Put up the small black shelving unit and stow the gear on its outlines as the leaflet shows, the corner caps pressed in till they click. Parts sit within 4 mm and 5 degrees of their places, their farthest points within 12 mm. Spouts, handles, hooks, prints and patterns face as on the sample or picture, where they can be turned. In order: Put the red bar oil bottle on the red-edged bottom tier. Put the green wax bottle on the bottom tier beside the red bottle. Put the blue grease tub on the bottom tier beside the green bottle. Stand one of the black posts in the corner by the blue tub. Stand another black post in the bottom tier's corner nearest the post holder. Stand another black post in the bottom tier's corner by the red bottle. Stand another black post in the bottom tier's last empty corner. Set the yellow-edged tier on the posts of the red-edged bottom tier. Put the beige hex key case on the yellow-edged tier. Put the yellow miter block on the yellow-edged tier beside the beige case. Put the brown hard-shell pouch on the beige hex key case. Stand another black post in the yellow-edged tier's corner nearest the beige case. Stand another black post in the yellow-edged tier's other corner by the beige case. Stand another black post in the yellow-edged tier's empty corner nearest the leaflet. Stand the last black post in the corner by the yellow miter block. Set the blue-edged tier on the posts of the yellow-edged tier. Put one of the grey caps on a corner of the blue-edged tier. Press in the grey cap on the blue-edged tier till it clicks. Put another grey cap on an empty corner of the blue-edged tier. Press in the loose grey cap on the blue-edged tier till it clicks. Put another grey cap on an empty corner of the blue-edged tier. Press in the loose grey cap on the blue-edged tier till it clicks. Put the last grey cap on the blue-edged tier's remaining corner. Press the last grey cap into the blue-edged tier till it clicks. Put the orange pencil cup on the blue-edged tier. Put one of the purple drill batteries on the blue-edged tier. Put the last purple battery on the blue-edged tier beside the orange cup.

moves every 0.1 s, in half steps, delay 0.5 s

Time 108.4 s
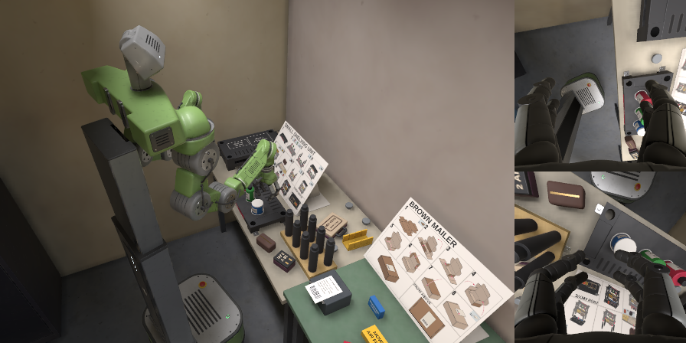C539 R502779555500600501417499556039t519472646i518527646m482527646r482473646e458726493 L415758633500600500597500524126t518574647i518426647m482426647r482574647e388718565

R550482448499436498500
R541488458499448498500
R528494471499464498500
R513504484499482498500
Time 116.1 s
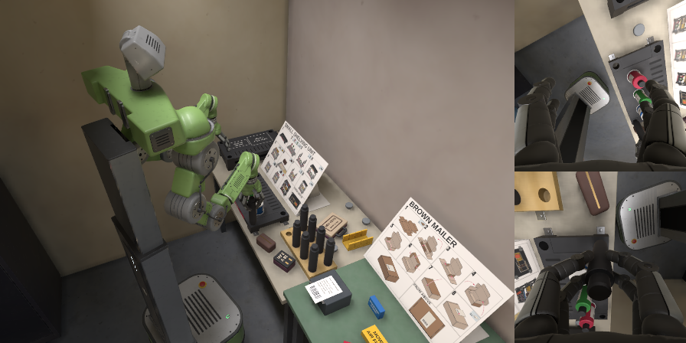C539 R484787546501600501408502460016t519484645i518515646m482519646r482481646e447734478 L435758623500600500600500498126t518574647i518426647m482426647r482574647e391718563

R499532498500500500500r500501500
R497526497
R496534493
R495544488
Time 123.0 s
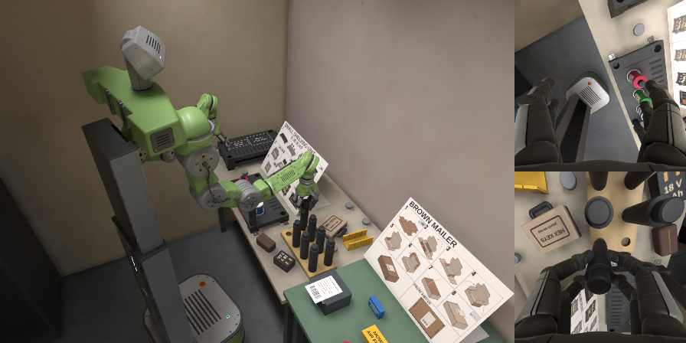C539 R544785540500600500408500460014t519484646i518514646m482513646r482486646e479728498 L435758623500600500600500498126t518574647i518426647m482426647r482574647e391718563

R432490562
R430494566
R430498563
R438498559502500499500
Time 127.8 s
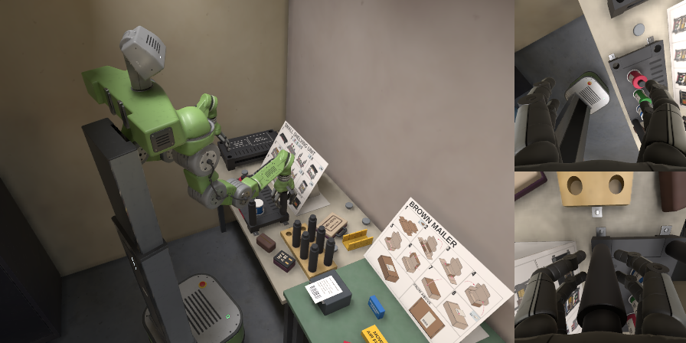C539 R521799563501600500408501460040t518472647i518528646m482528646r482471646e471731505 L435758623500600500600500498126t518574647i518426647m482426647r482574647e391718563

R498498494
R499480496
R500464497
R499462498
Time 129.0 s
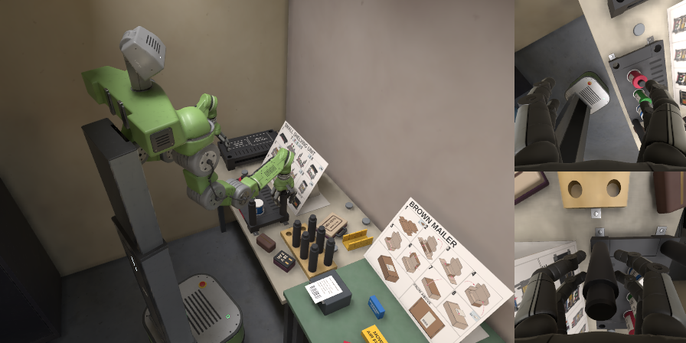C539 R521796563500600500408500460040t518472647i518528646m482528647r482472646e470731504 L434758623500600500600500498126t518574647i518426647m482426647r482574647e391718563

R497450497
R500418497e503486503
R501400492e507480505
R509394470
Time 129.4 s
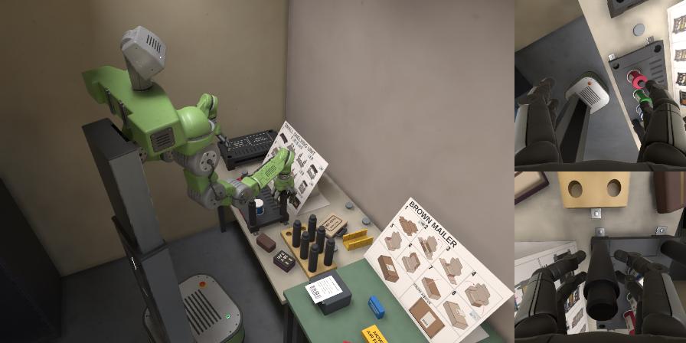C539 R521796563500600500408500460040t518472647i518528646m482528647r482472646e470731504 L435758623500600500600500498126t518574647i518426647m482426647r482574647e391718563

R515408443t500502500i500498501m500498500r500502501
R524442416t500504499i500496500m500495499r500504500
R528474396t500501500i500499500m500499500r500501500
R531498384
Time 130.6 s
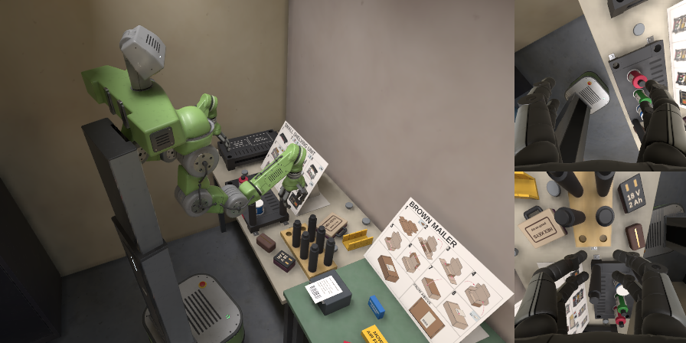C539 R530770529500600501408500460036t518474647i518526646m482526646r482473646e467728489 L435758623500600500600500498126t518574647i518426647m482426647r482574647e391718563

hold
hold
hold
R499498498
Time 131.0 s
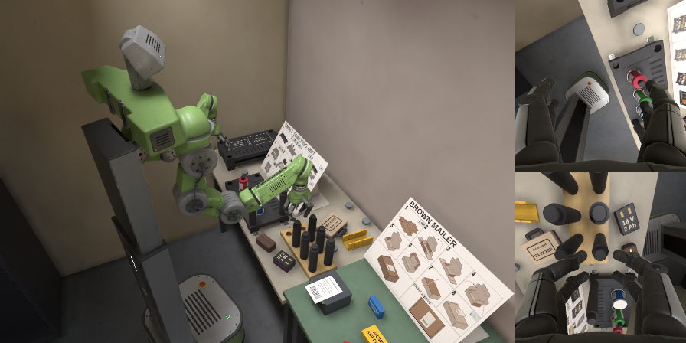C539 R533773515500600501408500460036t518474646i518526646m482526646r482474646e466730484 L435758623500600500600500498126t518574647i518426647m482426647r482574647e391718563

R499500498
R500516500
R498532501
R497542500
R497544500
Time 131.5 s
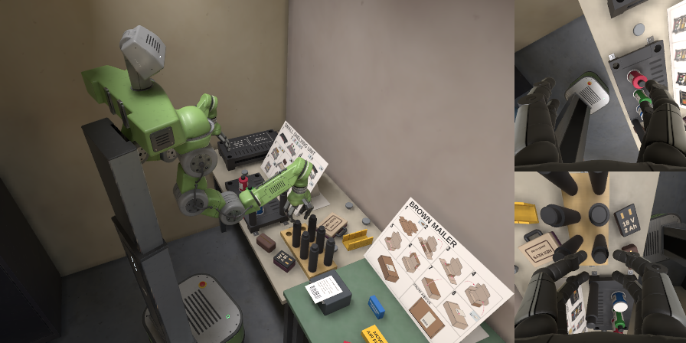C539 R533774515500600500408500460036t518474646i518526646m482526646r482474646e466731484 L435758623500600500600500498126t518574647i518426647m482426647r482574647e391718563

R499548498
R499548498t500503500i500498500m500498500r500502500
R499542498t500505500i500495500m500495500r500505500
R497536500
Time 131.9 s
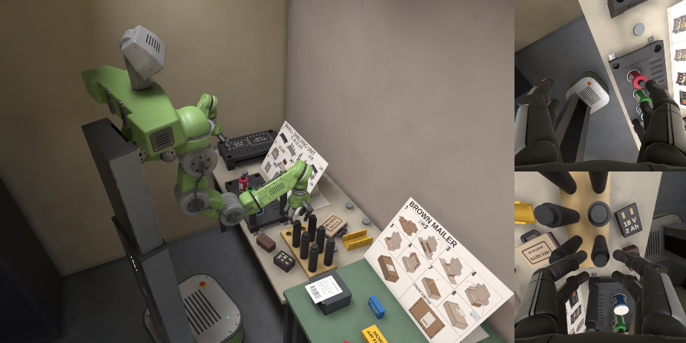C539 R533778515500600500408500460036t518474646i518526646m482526646r482474646e465732484 L435758623500600500600500498126t518574647i518426647m482426647r482574647e391718563

R497522500t500505500i500495500m500495500r500505500
Rt500505500i500495500m500495500r500505500
Rt500505500i500495500m500496500r500505500
Rt500505500i500495500m500495500r500505500
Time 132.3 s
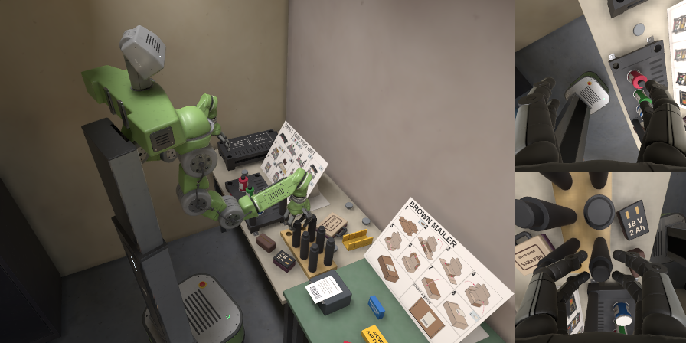C539 R534788515500600500408500460034t518475646i518526646m482525646r482475646e464736484 L435758623500600500600500498126t518574647i518426647m482426647r482574647e391718563

Rt500505500i500495500m500495500r500505500
Rt500501500i500499500m500499500r500501500
Rt500503498i500494498m500494498r500505498
R499496498t500507497i500489496m500489496r500510496
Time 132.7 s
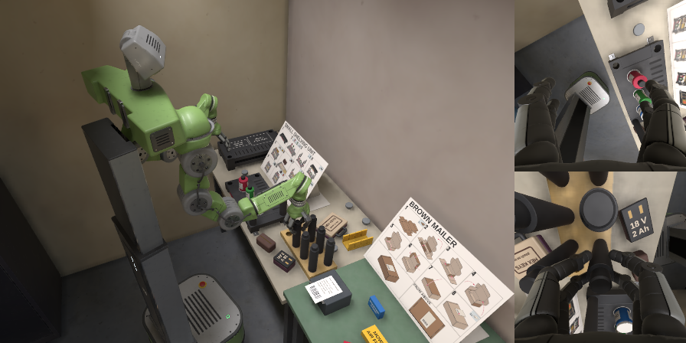C539 R533792515500600500408500460021t518482646i518519646m482519646r482481646e464737483 L435758623500600500600500498126t518574647i518426647m482426647r482574647e391718563

R499484498t500509496i500487495m500487495r500513495
R499470498
R497464500
R497466500i500490496
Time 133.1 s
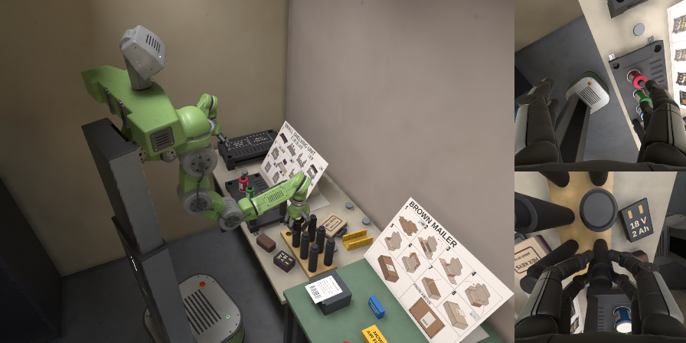C539 R533792515500600500408500460017t519484647i518517647m482517647r482484647e464737483 L435758623500600500600500498126t518574647i518426647m482426647r482574647e391718563

R499476498
hold
hold
hold
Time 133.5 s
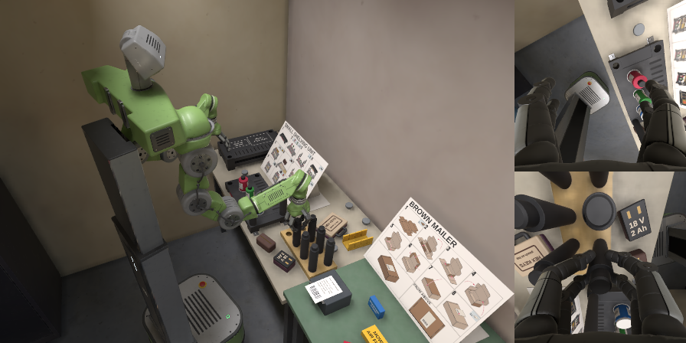C539 R533788515500600500408500460012t519486646i518514646m482515646r482486646e464736483 L435758623500600500600500498126t518574647i518426647m482426647r482574647e391718563

R487488516
R476476533500498500500
R459464554500494500500
R448456569500494500500e493488516
R440450578500494500500e495486522
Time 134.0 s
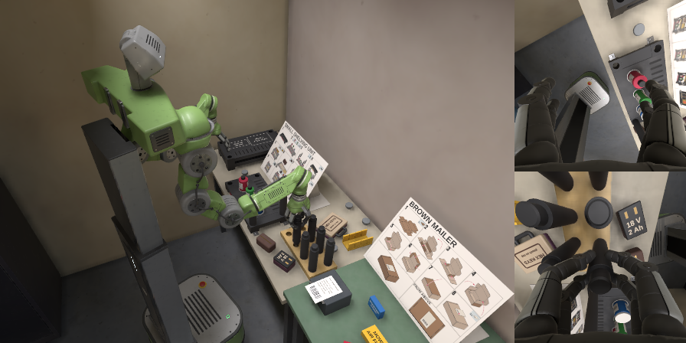C539 R533785515500600500408500460012t519486646i518514646m482515646r482486646e464735484 L435758623500600500600500498126t518574647i518426647m482426647r482574647e391718563

R434448578498492501500
R430450576501492502500
R429452574501492502500
R425454572501492502500
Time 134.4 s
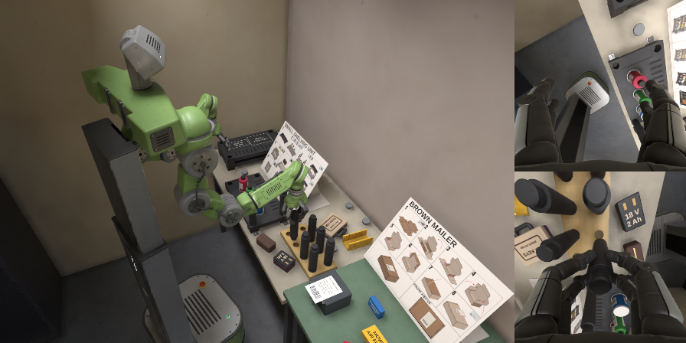C539 R529781522500600500409500458012t519486646i518514646m482515646r482486646e463734485 L435758623500600500600500498126t518574647i518426647m482426647r482574647e391718563

R422456569501492502500
R419458565501492502500
R420462561501494502500
R433470548501494502500
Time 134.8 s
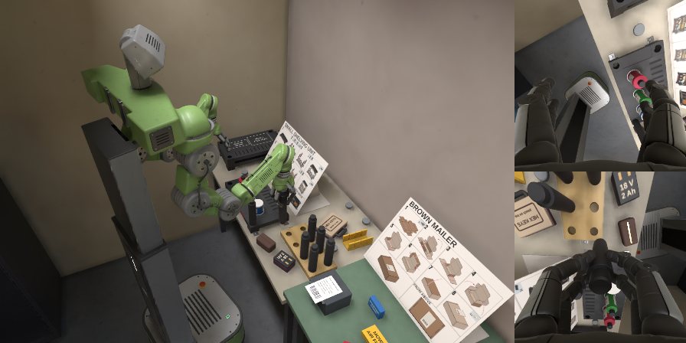C539 R517771538501600499411500454012t519486646i518514646m482515646r482486646e461730489 L435758623500600500600500498126t518574647i518426647m482426647r482574647e391718563

R450478534
R473488514
R490496503501498502500
Re499472496
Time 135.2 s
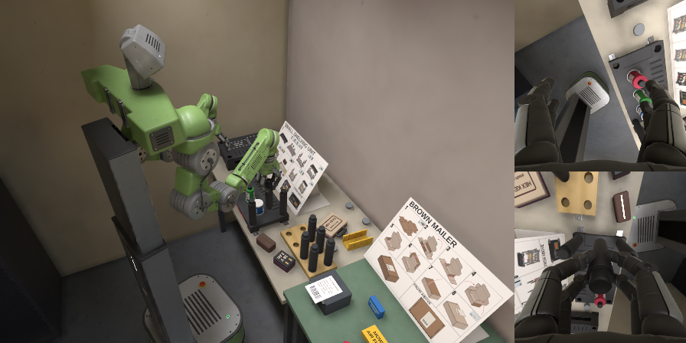C539 R501762552501600500414500449012t519486646i518514646m482515646r482486646e458723493 L435758623500600500600500498126t518574647i518426647m482426647r482574647e391718563

R500498497
hold
B504504500
Rt499506498i501490496m501489495r501512495 B512512500
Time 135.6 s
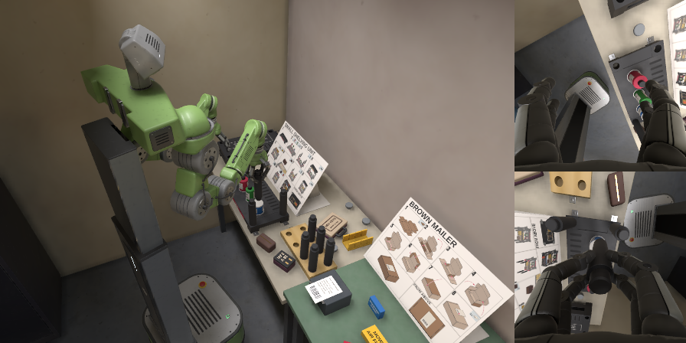C539 R491757560500600500416500447012t519486646i518514646m482515646r482486646e456719496 L435758623500600500600500498126t518574647i518426647m482426647r482574647e391718563

B522522500
B531531500
Ri501490496m501490496r501511495 B538538501
Ri501490496m501490496r501511495 B543543501
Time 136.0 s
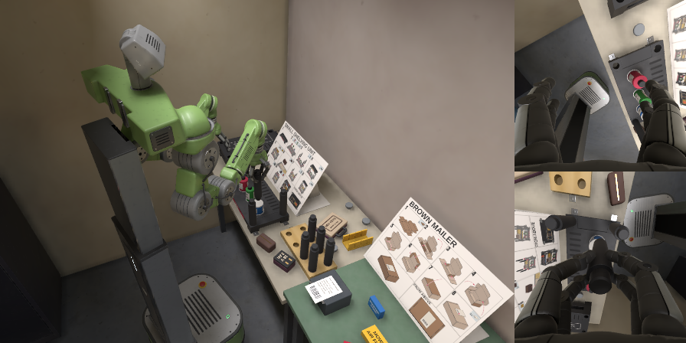C539 R491757560500600500416500446012t519486646i518514646m482515646r482486646e456719496 L435758623500600500600500498126t518574647i518426647m482426647r482574647e391718563

Ri501490496m501490496r501511495 B546547500
Ri501490496m501490496r501511496 B548548500
Ri501490496m501490496r501511496 B547547500
Ri501490496m501490496r501511496 B545545501
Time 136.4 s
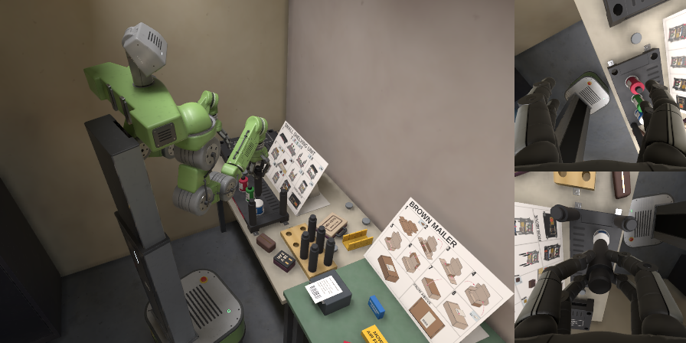C539 R491757569500600501416501446012t519486646i518514646m482515645r482486646e457719507 L436757632500600501600500498126t518574647i518426647m482426647r482574647e392718574

Ri501490496m501490496r501511496 B541541500
Ri501490496m501490496r501511496 B535535500
Ri502490496m502490496r502512495 B528528500
Ri502490496m502490496r502512495 B519520501
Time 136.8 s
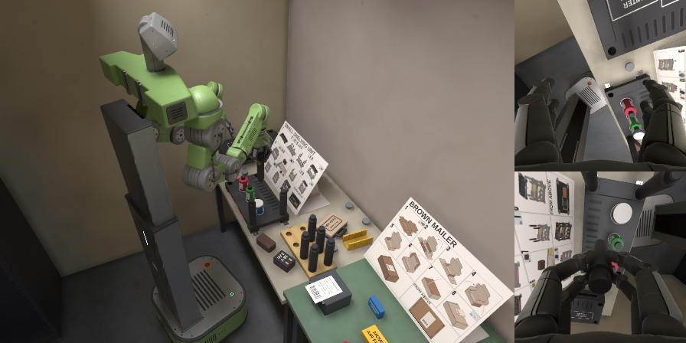C539 R494757598500600500416500446012t519486646i518514646m482515645r482486646e460719533 L438759660500600500600500498126t518574647i518426647m482426647r482574647e395718600

Ri502490496m502490497r502511496 B510510500
Ri502490496m502490497r502511496
Ri502490496m502490496r502511496
Ri502490496m502490496r502512496
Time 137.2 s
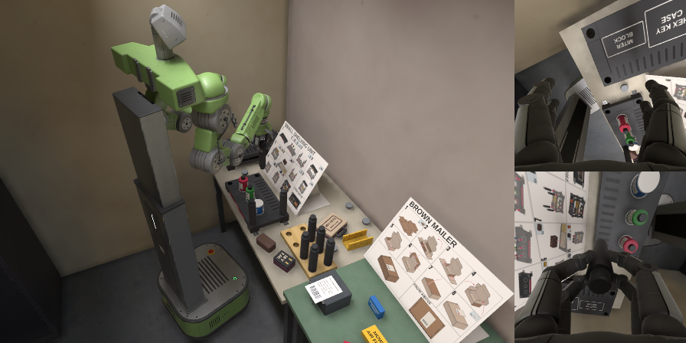C539 R497757622500600500416500446012t519486646i518514646m482515645r482486646e462719557 L441759685500600500600500498126t518574647i518426647m482426647r482574647e397718624

Ri502490496m502490496r502512496
Ri502490496m502490496r502512496
Ri502490496m502490496r502511495
Ri502490496m502490496r502511495
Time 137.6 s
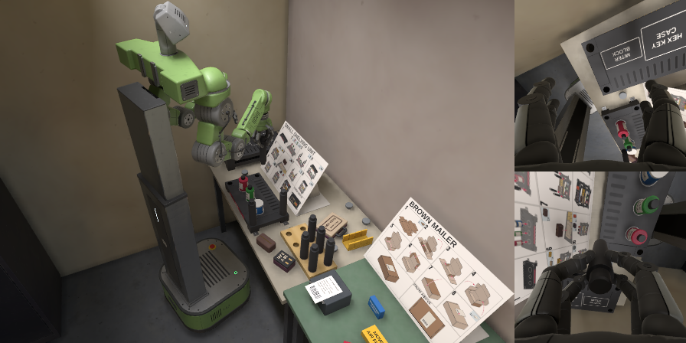C539 R497757630500600500416500446012t519486646i518514646m482515646r482486646e463719564 L441759692500600500600500498126t518574647i518426647m482426647r482574647e398718631

Ri502490496m502490496r502511495
R498498494500500500500i502490496m502490496r502511496
Ri502490496m502490496r502511496
R495498497i502490496m502490496r502511496
